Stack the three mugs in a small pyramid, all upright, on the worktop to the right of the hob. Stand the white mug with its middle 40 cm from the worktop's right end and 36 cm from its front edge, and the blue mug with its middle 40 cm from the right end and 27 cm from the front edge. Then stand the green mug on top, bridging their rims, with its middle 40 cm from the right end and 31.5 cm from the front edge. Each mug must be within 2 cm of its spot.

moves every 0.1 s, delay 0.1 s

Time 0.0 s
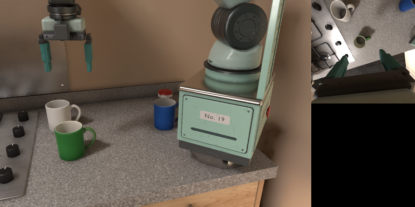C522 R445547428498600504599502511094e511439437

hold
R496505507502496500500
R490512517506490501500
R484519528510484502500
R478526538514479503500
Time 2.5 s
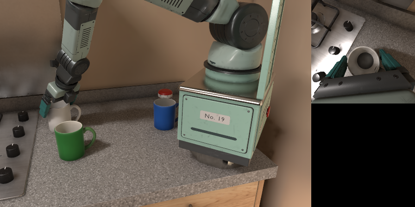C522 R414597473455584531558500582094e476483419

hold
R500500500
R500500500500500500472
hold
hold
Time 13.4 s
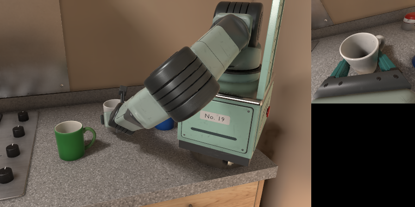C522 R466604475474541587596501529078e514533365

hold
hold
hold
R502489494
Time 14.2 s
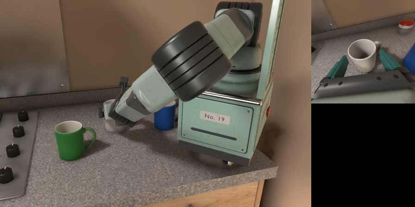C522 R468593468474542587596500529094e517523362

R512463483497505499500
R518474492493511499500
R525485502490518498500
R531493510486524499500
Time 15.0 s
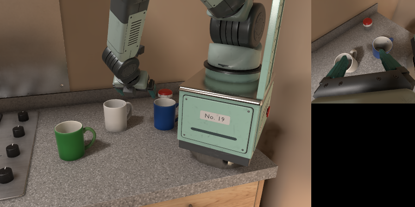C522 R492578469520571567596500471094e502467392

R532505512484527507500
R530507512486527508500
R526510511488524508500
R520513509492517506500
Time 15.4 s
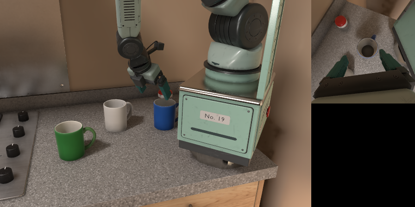C522 R505581474532586539577500436094e494456419

R513514507495511504500
R506509503
R502503501499501501500
hold
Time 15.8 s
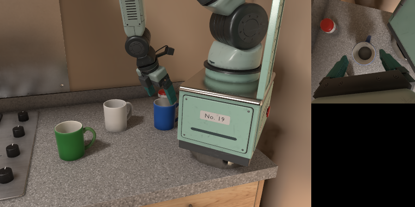C522 R508585476532589532570500429094e491457428

hold
R501499501500507500500
R503499502500513500500
R504500503500513500500
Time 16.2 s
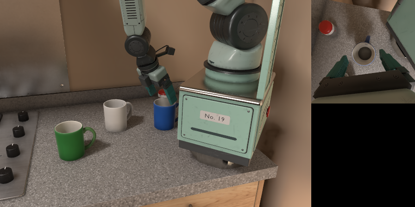C522 R509585476535589528563500422094e491456431

R503501502500511500500
R501500501500507500500
hold
R500500500
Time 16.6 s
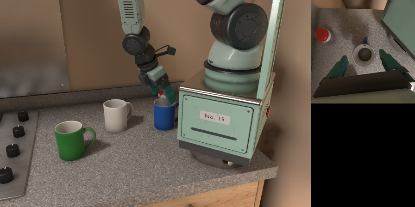C522 R510585477538589524554500416094e490456434

hold
R501502500
R503509502
R504517503
R505523504
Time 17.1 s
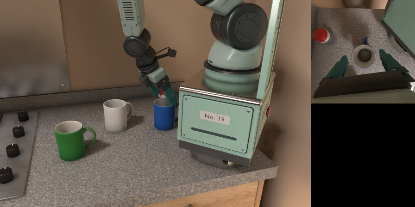C522 R511589478538589524554500416094e487460436

R506525504
R505521504
R503514502
R502507501
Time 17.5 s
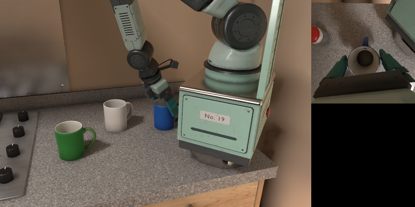C522 R513598479538589524554500416094e480469440

hold
hold
R499500500500500500472
hold
R500500500
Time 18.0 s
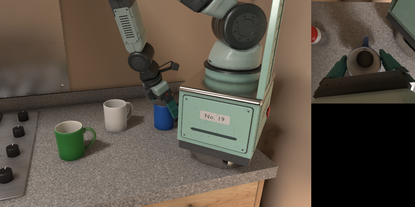C522 R513599479538589524554500416091e479469440

hold
hold
hold
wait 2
R499489499
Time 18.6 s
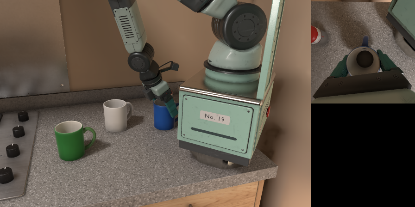C522 R513599479538589524554500416080e479469440

R497479497500498500500
R490476490500493500500
R481478482500487500500
R473485474500482499500
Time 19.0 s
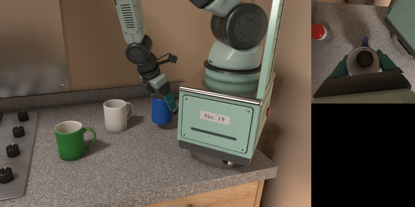C522 R510591476536589527560500420080e485462435

R467491469501478500500
R464495467500477500500
R463498469500478500500
R459499473500479500500e510504471
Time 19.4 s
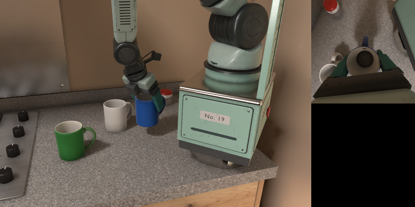C522 R493587461524589539586500448080e495458413

R460501479500482500500
R463506486500486500500
R470511493500490500500
R481515497500494501500
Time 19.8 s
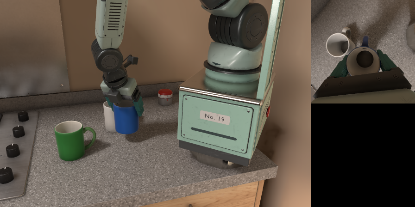C522 R477590454515589543595499468080e494463407

R492516499
R498510500
hold
hold
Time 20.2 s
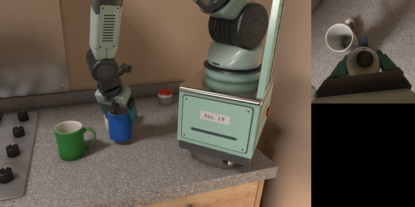C522 R475594454513589544595500470080e491467406

hold
R500505500
R500511500
R500511500
R500507499
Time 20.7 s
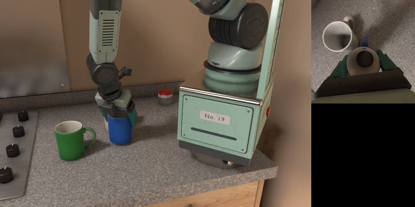C522 R475598454513589544595500470080e489470405

hold
R500501500500500500514
hold
R500501501500500500500
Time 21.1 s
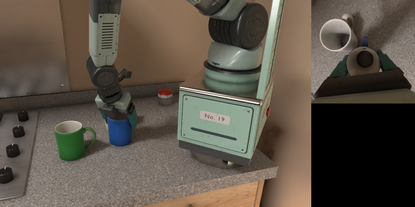C522 R475599454513589543595500470089e489471405

hold
hold
hold
R499488496
R498475493
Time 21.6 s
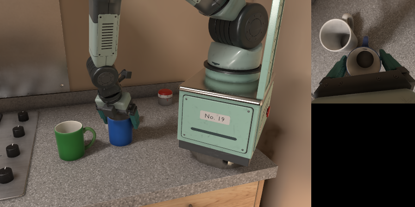C522 R475598454514589543595500470094e490470405

R496467490500498500500
R493465488500494500500
R487471488500487500500
R482481488500480499500
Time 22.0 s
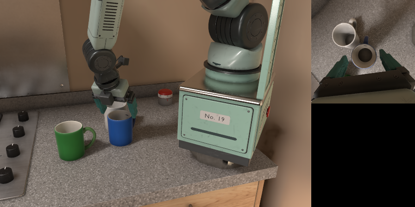C522 R472584449510589544597501477094e500458406

R478490487500474499500
R475495486500470500500
R475498485500469501500
R475499485500468501500
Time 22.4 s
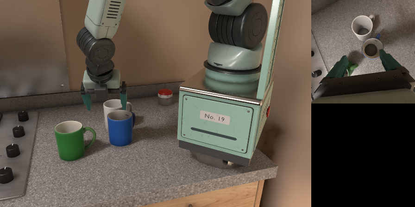C522 R462580443492589545598500517094e504456403

R474500485500468500500
R474501484500467500500
R475502484500468501500
R476503485500469501500
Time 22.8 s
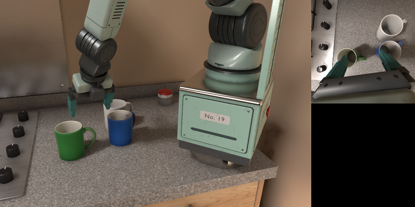C522 R451580436472589535578500562094e505457400

R477504485500471500500
R479506487500474500500
R484510491500481500500
R489511495500489500500e492513493
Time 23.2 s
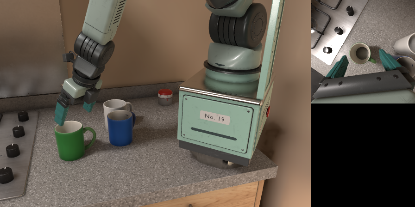C522 R442583430460589521546499589094e503462397

R495507498e495508497
R499503500499499501500e498503498
Re500501499
R500500500500500500500
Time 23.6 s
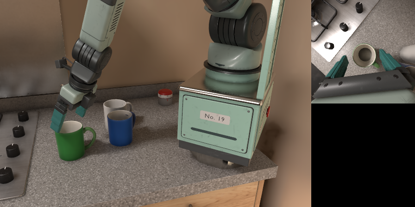C522 R440585429458589518540500592094e501464396

hold
hold
R498508502
R495518503
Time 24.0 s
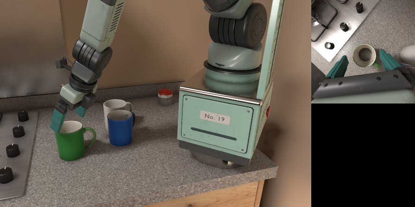C522 R439586429458589518539500592094e501465395

R494524504
R493525504
R495520503
R497514502
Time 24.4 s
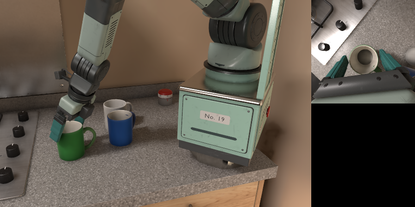C522 R437596431459589518540500592094e495476391

R498507501
R499502500
hold
R500500500500500500472
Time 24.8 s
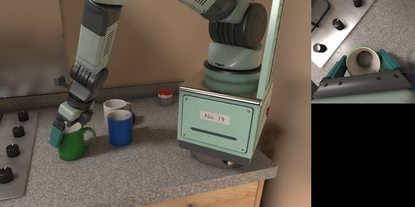C522 R436599431458589518540500592094e494478391

hold
hold
hold
hold
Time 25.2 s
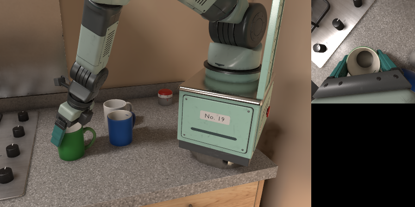C522 R436599431458589518540500592080e494478391

hold
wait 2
R500486500
R501472500
R504464504500502500500
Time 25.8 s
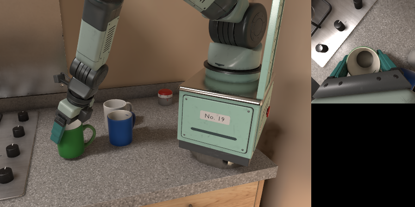C522 R436593431458589518540500592080e496472394

R509460510500504500500
R518461519500508500500
R526465528500512500500
R531471534500513500500
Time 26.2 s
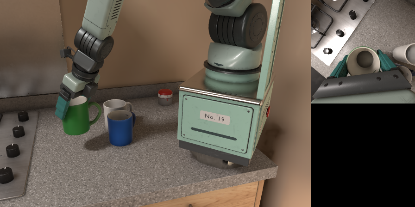C522 R444576439460589522550500587080e504455404

R535474538500514500500
R535478537500514499500
R535481537500512499500
R533490535500508500500
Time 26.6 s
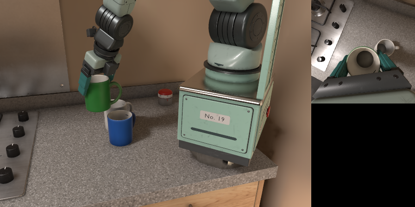C522 R459566456466589530566500575080e513444413

R528500528
R518509519501501500500
R508514510
R503510504
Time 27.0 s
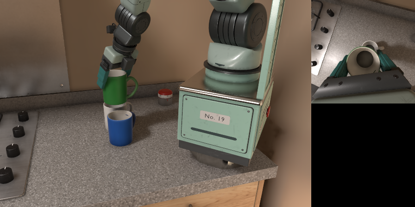C522 R467569465467589531568500573080e510449408

hold
hold
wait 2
R500506500
R500512500
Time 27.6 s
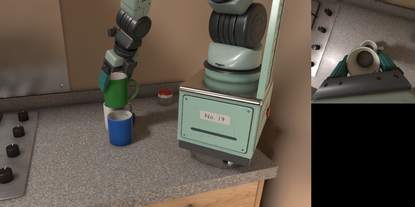C522 R467571465467589531568500573080e507451406

R501511500
R501507499
R500503499
R500501500500500500514
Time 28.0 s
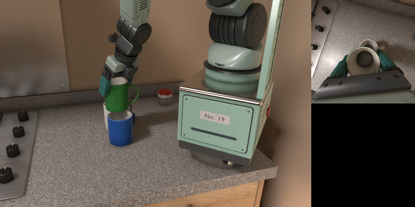C522 R468575465467589531569500573080e504456403

hold
hold
hold
hold
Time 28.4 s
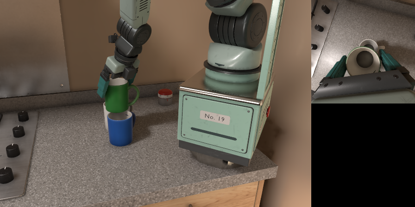C522 R467575465467589531569500573094e504456403

hold
R500491499
R501481498
R502471498
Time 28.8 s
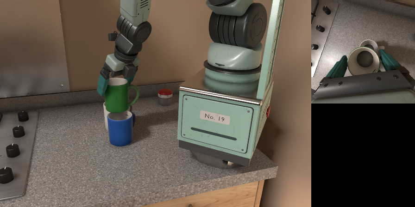C522 R468571464467589531568500573094e508451406

R503463498
R503462498
R503466498
R502475498
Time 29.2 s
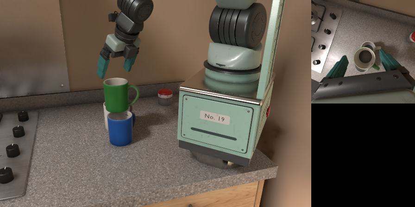C522 R469555463467589531569500573094e527434423

R501485499
R500493500
hold
hold
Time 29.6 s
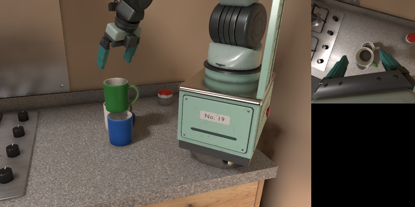C522 R469551463467589531568500573094e532432429

R500500500
hold
hold
hold
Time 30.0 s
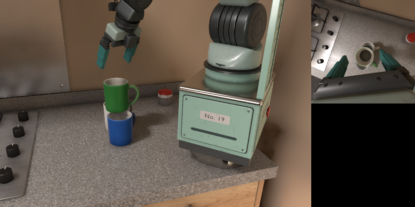C522 R469551463467589531569500573094e532431429

hold
hold
hold
hold
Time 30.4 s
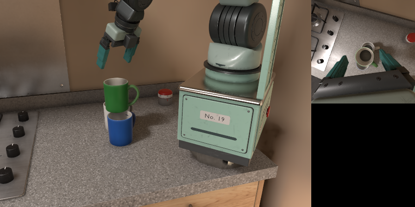C522 R469551463467589531569500573094e532431429

done
